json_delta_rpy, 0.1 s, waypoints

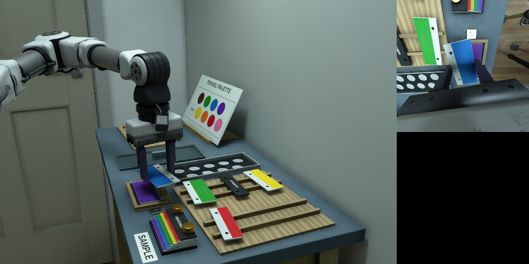R 581 23 62, 1 0 -100, -97 -25 -1, 53. Base. Camera 460 -749 407, 26 91 -31, 96 -28 -2

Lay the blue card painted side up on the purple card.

{"arm": {"position": {"x": -17.6, "y": 11.3, "z": -6.0}, "rotation": {"roll": 0.1, "pitch": 0.1, "yaw": -11.5}, "grip": 0.41}, "base": {"forward": 0.1, "left": -0.5, "turn_left": 0.0}}
